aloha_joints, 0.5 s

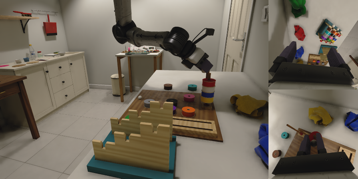R joints -38 17 -55 124 26 -71 105, -58 64 194, -39 66 -64, 86 50 -1, 21. L joints 56 15 -41 79 45 -115 39, 606 136 402, 0 0 -100, 0 -100 0, 94. Torso joints 586. Base. Camera 654 6 356, -88 -31 -35, -32 95 -6
[0.971, 0.257, -0.708, 1.387, 0.794, -2.010, 0.683, 1.00, -0.663, 0.299, -0.955, 2.163, 0.458, -1.235, 1.832, 0.22, 0.586, 0.000, 0.000, 0.000]

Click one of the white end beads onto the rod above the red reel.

[0.970, 0.258, -0.707, 1.387, 0.794, -2.010, 0.683, 1.00, -0.666, 0.282, -0.962, 2.156, 0.442, -1.235, 1.836, 0.00, 0.586, 0.000, 0.000, 0.000]
